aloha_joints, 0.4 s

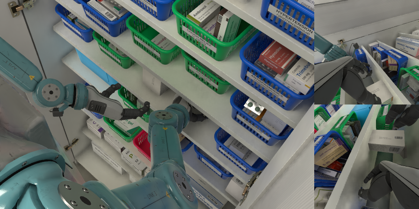R joints 31 5 -70 43 -49 -31 43, 532 -106 1025, 62 -47 -63, 60 80 1, 11, tips 15 28 124, 15 65 125, 6 44 74. L joints 32 27 -96 82 -66 -34 45, 404 47 1069, 89 2 -46, -2 100 0, 82, tips 15 2 124, 21 -95 125, 4 -95 125. Torso joints 686. Camera 19 -347 1956, 40 32 -86, 67 -74 4
[0.551, 0.479, -1.682, 1.425, -1.154, -0.599, 0.794, 0.85, 0.015, 0.002, 0.124, 0.021, -0.095, 0.125, 0.004, -0.095, 0.125, 0.543, 0.094, -1.228, 0.752, -0.858, -0.541, 0.758, 0.12, 0.015, 0.028, 0.124, 0.015, 0.065, 0.125, 0.006, 0.044, 0.074, 0.686]

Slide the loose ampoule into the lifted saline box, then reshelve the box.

[0.551, 0.479, -1.682, 1.425, -1.155, -0.599, 0.794, 0.86, 0.015, 0.001, 0.124, 0.021, -0.095, 0.125, 0.004, -0.094, 0.125, 0.546, 0.080, -1.233, 0.713, -0.896, -0.523, 0.799, 0.12, 0.015, 0.028, 0.124, 0.015, 0.065, 0.125, 0.006, 0.043, 0.073, 0.686]
